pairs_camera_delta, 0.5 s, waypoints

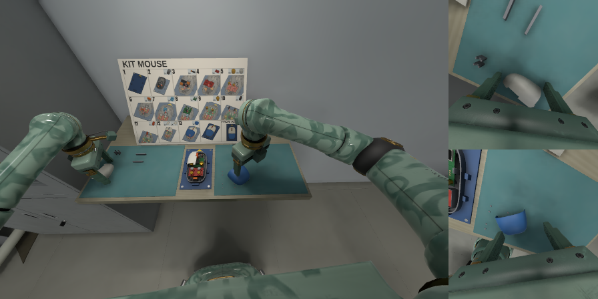R 79 54 511, 0 63 78, 80 -47 38, 82. L -429 75 549, 0 63 78, 34 73 -59, 88. Base. Head -6 51. Camera 487, 0 -63 -77

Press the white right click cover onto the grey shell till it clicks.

R: position x=+0 y=+0 z=+0 | L: position x=+0 y=-23 z=-28 | base forward=+0 left=+0 turn_left=+0.0
